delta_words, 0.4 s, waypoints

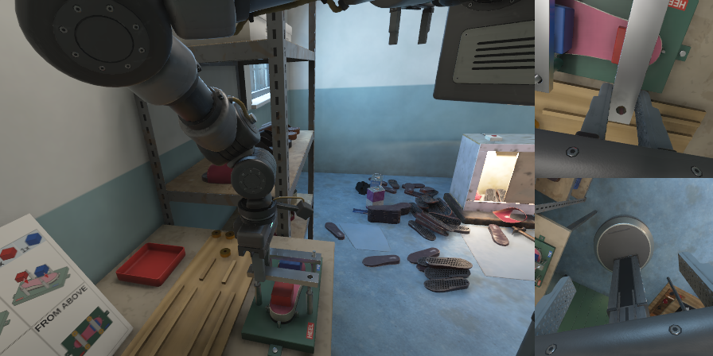R 382 -49 798, 0 100 0, 88 0 48, 110. L -31 371 419, 0 100 0, -24 0 -97, 26. Base. Camera 488, -2 38 92, 100 6 0

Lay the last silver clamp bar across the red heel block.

R right 0 L down 14 tipaway 0 close 10 B500500500
